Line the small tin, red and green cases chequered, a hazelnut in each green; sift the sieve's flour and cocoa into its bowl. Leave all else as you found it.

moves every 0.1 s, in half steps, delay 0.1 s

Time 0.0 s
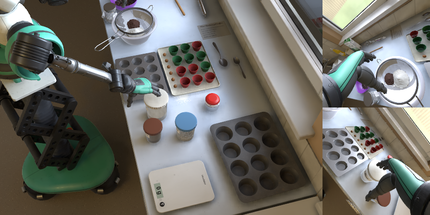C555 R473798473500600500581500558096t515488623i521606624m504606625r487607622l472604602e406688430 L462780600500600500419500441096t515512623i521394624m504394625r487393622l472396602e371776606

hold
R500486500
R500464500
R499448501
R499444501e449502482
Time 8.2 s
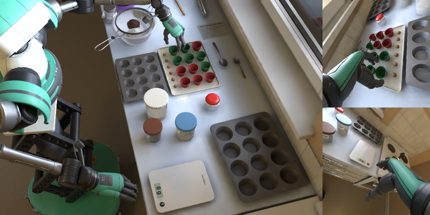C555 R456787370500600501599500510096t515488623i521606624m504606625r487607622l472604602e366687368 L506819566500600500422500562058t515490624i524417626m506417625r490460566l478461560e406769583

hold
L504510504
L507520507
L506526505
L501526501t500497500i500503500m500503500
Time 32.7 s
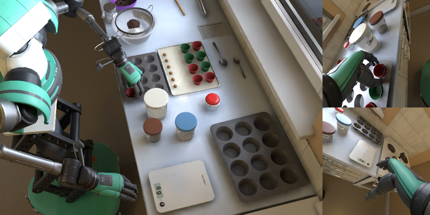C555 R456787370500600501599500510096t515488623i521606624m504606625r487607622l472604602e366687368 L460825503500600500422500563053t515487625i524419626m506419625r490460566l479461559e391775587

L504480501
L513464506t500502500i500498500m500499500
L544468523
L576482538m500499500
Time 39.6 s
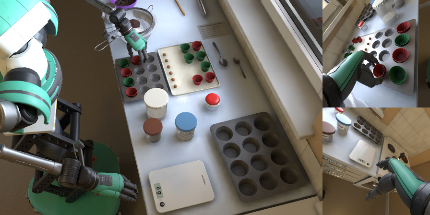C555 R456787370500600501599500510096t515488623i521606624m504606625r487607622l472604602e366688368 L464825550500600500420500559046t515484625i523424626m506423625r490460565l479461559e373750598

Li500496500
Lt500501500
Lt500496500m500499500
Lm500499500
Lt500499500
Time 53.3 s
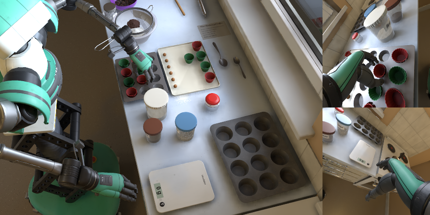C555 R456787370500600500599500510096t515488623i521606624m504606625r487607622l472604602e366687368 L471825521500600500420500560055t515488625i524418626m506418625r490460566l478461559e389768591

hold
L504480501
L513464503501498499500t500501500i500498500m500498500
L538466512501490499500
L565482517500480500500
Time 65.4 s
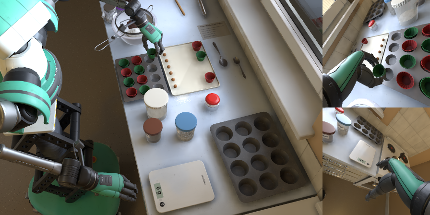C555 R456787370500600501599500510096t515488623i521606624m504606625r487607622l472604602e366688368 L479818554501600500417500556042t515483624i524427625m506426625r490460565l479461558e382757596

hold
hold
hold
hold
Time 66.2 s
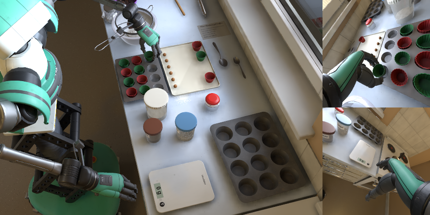C555 R456787370500600500599500510096t515488623i521606624m504606625r487607622l472604602e366688368 L479823554500600500417500556042t515483624i524427625m506426625r490460565l479461558e382759596

L500518500
Lt500501500i500499500m500499500
L500500500t500502500i500498500m500498500
Lt500503500i500497500m500497500
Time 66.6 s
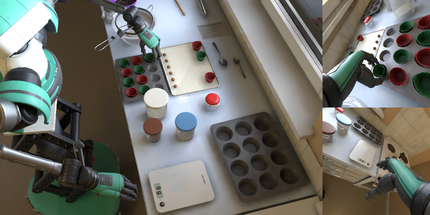C555 R456787370500600500599500510096t515488623i521606624m504606625r487607622l472604602e366688368 L479825554500600500417500556044t515484624i524425625m506425625r490460565l479461558e382760595

Lt500503500i500497500m500497500
Lt500504500i500494500m500494500r500500501l500500501
hold
hold
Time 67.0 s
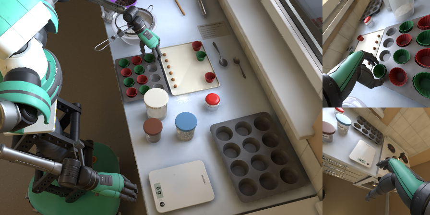C555 R456787370500600500599500510096t515488623i521606624m504606625r487607622l472604602e366688368 L479825554500600500417500556053t515487624i524420625m506419625r490460565l478461559e382760595

L501482501
L510466504500498500500t500502500i500498500m500498500
L532466512500490500500
L555482522500480500500
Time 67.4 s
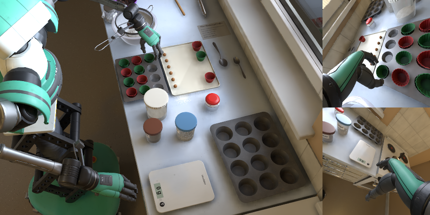C555 R456787370500600501599500510096t515488623i521606624m504606625r487607622l472604602e366688368 L481820555500600500416500554057t515489624i524418625m506417625r490460565l478461559e383760595

L580494530500472500500
L594500535500468500500
L600500538500466500500
L600500538501466499500
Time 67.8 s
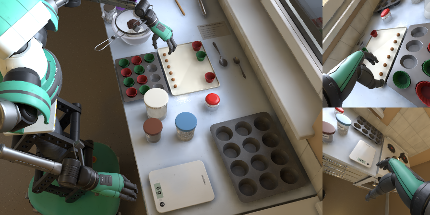C555 R456787370500600500599500510096t515488623i521606624m504606625r487607622l472604602e366688368 L499820562500600499406500534058t515490624i524417625m506417625r490460565l478461559e396767590

L600500538501466499500
L599502539503466500500e582506450
L600502541503464500500e586496442
L599502539501466499500e588488434
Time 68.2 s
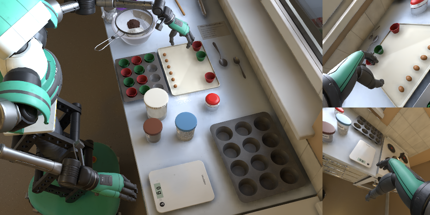C555 R456787370500600500599500510096t515488623i521606624m504606625r487607622l472604602e366688368 L520820571499600499401499510058t515490624i524417625m506417625r490460565l478461559e413768579

L586500533501470499500
L567500524503478497500
L539500513503486497500
L517500507
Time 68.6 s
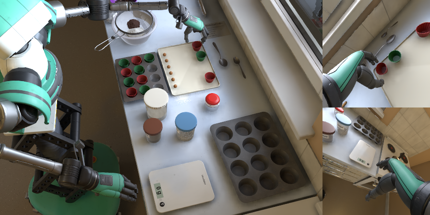C555 R456787370500600500599500510096t515488623i521606624m504606625r487607622l472604602e366688368 L534820575500600499400499494058t515490624i524417625m506417625r490460565l478461559e426765566

hold
hold
hold
hold
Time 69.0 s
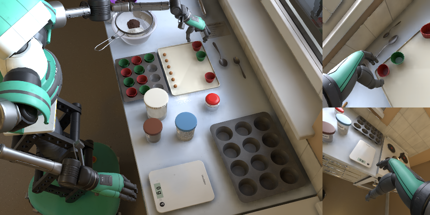C555 R456787370500600500599500510096t515488623i521606624m504606625r487607622l472604602e366688368 L534820576500600500400500493058t515490624i524417625m506417625r490460565l478461559e427765566

L501508496
L502516491
L501524493
L500524497t500496500i500503500m500503500
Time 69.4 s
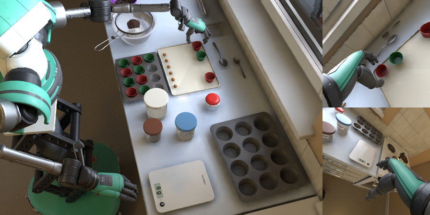C555 R456787370500600501599500510096t515488623i521606624m504606625r487607622l472604602e366688368 L535823575500600500400500494058t515490624i524417625m506417625r490460565l478461559e428766564

L500518500t500494500i500505500m500505500
L500508500i500505500m500505500
Lt500495500i500505500m500505500
Lt500496500i500504500m500505500
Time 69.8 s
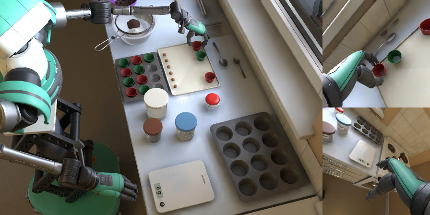C555 R456787370500600501599500510096t515488623i521606624m504606625r487607622l472604602e366688368 L535826575500600500400500493047t515484624i524423625m506422625r490460565l478461559e428766564

Lt500499500i500501500m500501500
hold
L500496500t500499500i500501500m500499500r500499499l501500499
L500480500m500501500
L497462497
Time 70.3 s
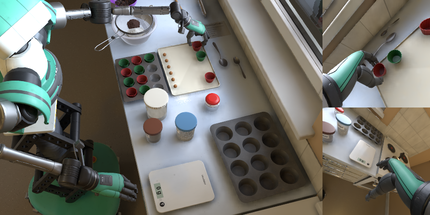C555 R456787370500600500599500510096t515488623i521606624m504606625r487607622l472604602e366688368 L535825575500600500400500493044t515483624i524424625m506423625r490460565l479461559e427766564

L484448488500502500500
L466448478500506500500
L444466464500516500500
L425488452499524501500
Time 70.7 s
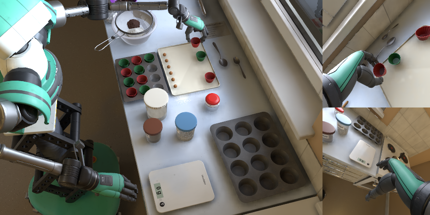C555 R456787370500600501599500510096t515488623i521606624m504606625r487607622l472604602e366688368 L530815572501600500400501496043t515483624i524424625m506425625r490459565l479461558e420766574

L413500444499528501500
L411500440499528501500e430500553
L410502439499526501500
L410502439499526501500
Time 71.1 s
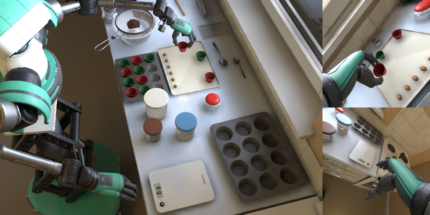C555 R456787370500600501599500510096t515488623i521606624m504606625r487607622l472604602e366688368 L513815560501600501401501515043t515483624i524424625m506425625r490459565l479461558e405767585

L410500439499528501500
L411500440499528501500
L419504447499524501500
L429508453499520501500
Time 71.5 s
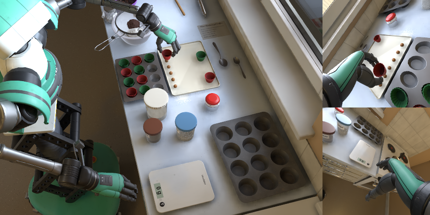C555 R456787370500600501599500510096t515488623i521606624m504606625r487607622l472604602e366688368 L495815548501600501406501533043t515483624i524424625m506425625r490459565l479461558e394765591

L439514460499512501500
L450520466
L469516478
L487508491
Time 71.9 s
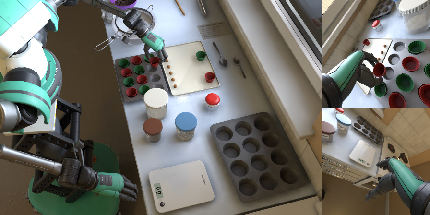C555 R456787370500600501599500510096t515488623i521606624m504606625r487607622l472604602e366688368 L483818540501600501408500540043t515483624i524424625m506425625r490459565l479461558e388764593

hold
L500500500
hold
hold
L499512501
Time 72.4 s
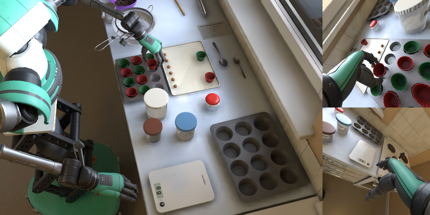C555 R456787370500600500599500510096t515488623i521606624m504606625r487607622l472604602e366688368 L482818539500600500408500540043t515483624i524424625m506425625r490459565l479461558e388764593

L497526503
L497532503
L499528501
L500518500
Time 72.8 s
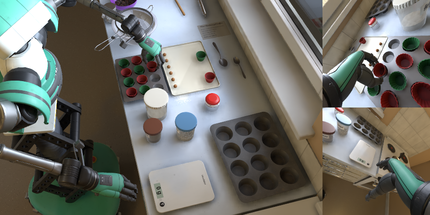C555 R456787370500600500599500510096t515488623i521606624m504606625r487607622l472604602e366688368 L482824540500600500408500540043t515483624i524424625m506425625r490459565l479461558e388765593

L500508500t500501500i500499500m500499500
L500502500t500502500i500498500m500498500
Lt500503500i500497500m500497500
Lt500504500i500496500m500496500
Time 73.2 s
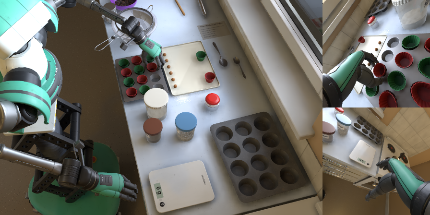C555 R456787370500600501599500510096t515488623i521606624m504606625r487607622l472604602e366688368 L482825540500600500408500540047t515484624i524422625m506423625r490459565l479461558e388766592

Lt500504500i500496500m500495500r500500501l500500501
hold
Lm500498500
L501486501
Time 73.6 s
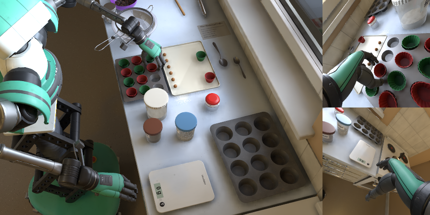C555 R456787370500600500599500510096t515488623i521606624m504606625r487607622l472604602e366688368 L482825540500600500408500540054t515488624i524419625m506418625r490459565l479461559e388766592

L506470502
L527466508500496500500t500502500i500498500m500498500
L553476515499488501500e536506486
L578488523499480501500m500499500
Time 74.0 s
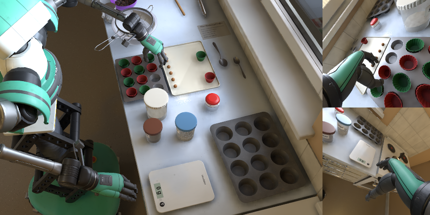C555 R456787370500600500599500510096t515488623i521606624m504606625r487607622l472604602e366687368 L487820541500600500407500537057t515489624i524417625m506417625r490459566l479461559e391766591

L594498530500476500500
L600502532500476500500
L601502531501476499500
L601500531501476499500
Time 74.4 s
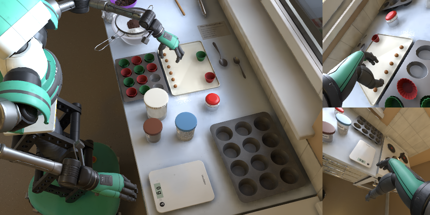C555 R456787370500600500599500510096t515488623i521606624m504606625r487607622l472604602e366687368 L507820548499600499402499521058t515490624i524417625m506417625r490459566l479461559e405770583

L601502531501474499500
L601500533501474499500
L601502533501476499500
L590502528501478499500
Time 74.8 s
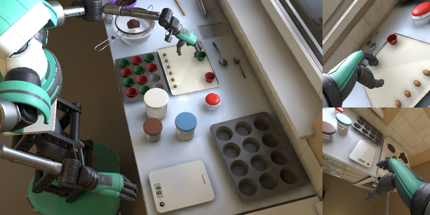C555 R456787370500600500599500510096t515488623i521606624m504606625r487607622l472604602e366687368 L528820555499600499400499503058t515490624i524417625m506417625r490459566l479461559e421770570

L574500522501482499500
L546500514501488499500
L522500509
L506500505
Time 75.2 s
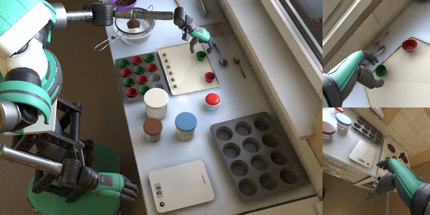C555 R456787370500600500599500510096t515488623i521606624m504606625r487607622l472604602e366687368 L539820558499600499400499494058t515490624i524417625m506417625r490459566l479461559e431766559

hold
hold
hold
hold
L500508500
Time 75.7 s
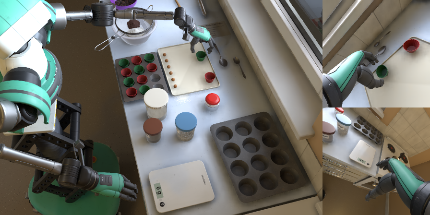C555 R456787370500600500599500510096t515488623i521606624m504606625r487607622l472604602e366687368 L539820558499600499400499494058t515490624i524417625m506417625r490459566l479461559e431766559

L500516503
L501524501
L500524500t500497500i500503500m500503500
L500518500t500495500i500505500m500505500
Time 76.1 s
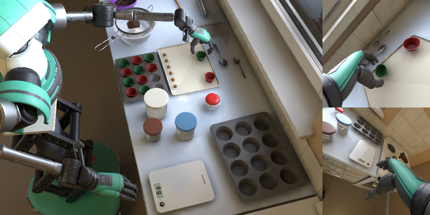C555 R456787370500600500599500510096t515488623i521606624m504606625r487607622l472604602e366687368 L539824558499600499400499494058t515490624i524417625m506417625r490459566l479461559e431767557

L500508500t500495500i500505500m500505500
Lt500495500i500505500m500505500
Lt500496500i500505500m500505500
Lt500496500
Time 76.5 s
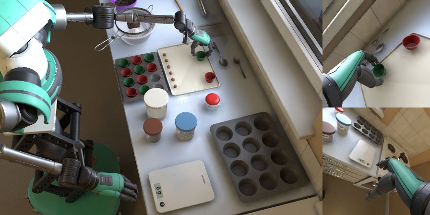C555 R456787370500600501599500510096t515488623i521606624m504606625r487607622l472604602e366687368 L539825558500600499400499494046t515484624i524423625m506423625r490459566l479461559e431767557

Lt500499500i500501500m500501500
L500496500t500499500r500500499l500500499
L500480500t500499500i500501500m500501500
L497462500m500501500
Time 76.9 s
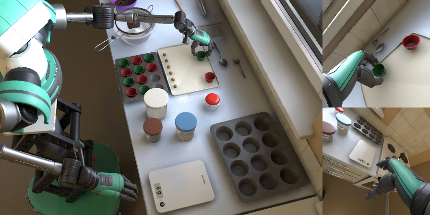C555 R456787370500600501599500510096t515488623i521606624m504606625r487607622l472604602e366687368 L539825558499600499400499494043t515483625i524424625m506425625r490459565l479461559e431767557

L484450491500502500500e481492539
L465448480500506500500t500498500
L443466465501514501500
L425486455500524500500i500502500
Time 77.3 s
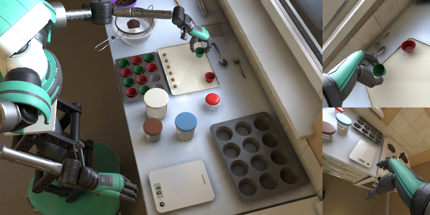C555 R456787370500600501599500510096t515488623i521606624m504606625r487607622l472604602e366688368 L534815555500600500400500497042t515482625i524425625m506426625r490459565l479461558e425767567

L413500447500528500500
L409500446500528500500m500501500
L409500443499526501500t501498500
L407502442499526501500e446498543
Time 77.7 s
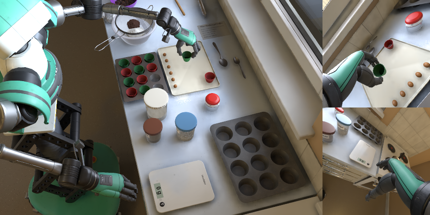C555 R456787370500600501599500510096t515488623i521606624m504606625r487607622l472604602e366688368 L517814545501600501401501516041t515482625i524426625m506427625r490459565l479461558e412771578

L407502442499526501500
L407502445500526503500
L418504451499524501500t500499500
L429508456499520501500
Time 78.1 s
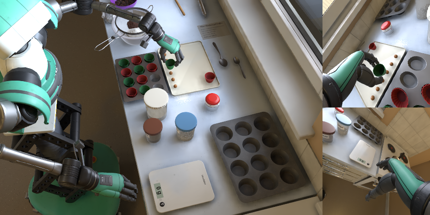C555 R456787370500600501599500510096t515488623i521606624m504606625r487607622l472604602e366688368 L498815533501600501406500533040t515481625i524426625m506427625r490459565l479461558e402769586

L440514463499512501500
L448518468
L469514481
L487508491
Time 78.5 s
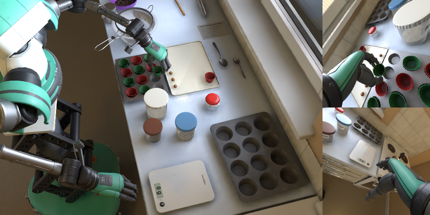C555 R456787370500600501599500510096t515488623i521606624m504606625r487607622l472604602e366688368 L486818526501600501408500540040t515481625i524426625m506427625r490459565l479461558e397770588

hold
hold
L500500500r500500501
hold
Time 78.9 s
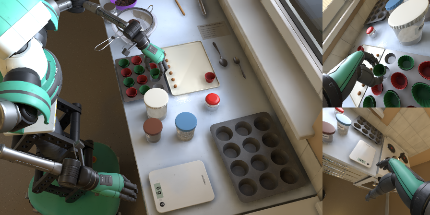C555 R456787370500600500599500510096t515488623i521606624m504606625r487607622l472604602e366688368 L486818525500600500408500540040t515481625i524426625m506427625r490460565l479461558e397770588

hold
L499514499
L499528499
L497534500
L500526500
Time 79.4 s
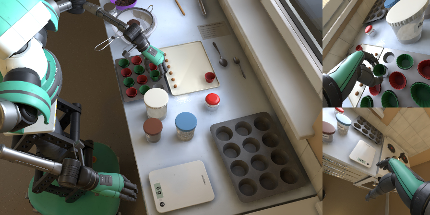C555 R456787370500600500599500510096t515488623i521606624m504606625r487607622l472604602e366688368 L485823525500600500408500540040t515481625i524426625m506427625r490460565l479461558e396771587

L500516500t499500500
L500508500t500501500i500499500m500499500
Lt500502500i500498500m500498500
Lt500502500i500497500m500497500
